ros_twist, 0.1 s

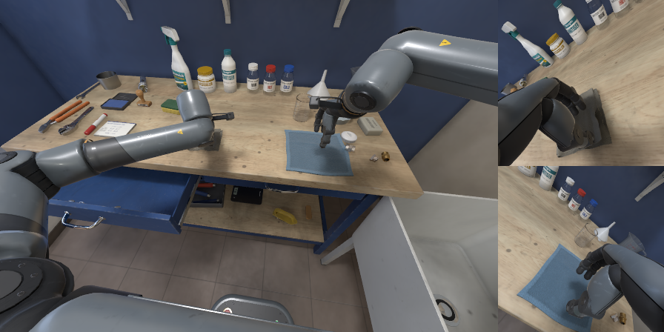R 559 -139 293, 0 -1 -100, 100 1 0, 50, tips 17 13 124, 26 79 125, 6 80 125, -16 80 121. L 621 224 191, 3 2 -100, -94 -34 -4, 40, tips 17 -18 124, 26 -75 124, 6 -75 125, -15 -76 121. Camera 127 11 628, 65 9 -76, 14 -99 0

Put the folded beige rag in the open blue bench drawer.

right_twist: {linear: {x: 0.000, y: 0.000, z: 0.000}, angular: {x: 0.00, y: 0.00, z: 0.00}}
right_gripper: {position: 0.050}
right_thumb: {thumb_x: 0.000, thumb_y: 0.000, thumb_z: 0.000}
right_index: {index_x: 0.000, index_y: 0.000, index_z: 0.000}
right_middle: {middle_x: 0.000, middle_y: 0.000, middle_z: 0.000}
right_ring: {ring_x: 0.000, ring_y: 0.000, ring_z: 0.000}
left_twist: {linear: {x: 0.004, y: 0.006, z: -0.044}, angular: {x: 0.00, y: 0.00, z: 0.00}}
left_gripper: {position: 0.040}
left_thumb: {thumb_x: 0.000, thumb_y: 0.000, thumb_z: 0.000}
left_index: {index_x: 0.000, index_y: 0.000, index_z: 0.000}
left_middle: {middle_x: 0.000, middle_y: 0.000, middle_z: 0.000}
left_ring: {ring_x: 0.000, ring_y: 0.000, ring_z: 0.000}
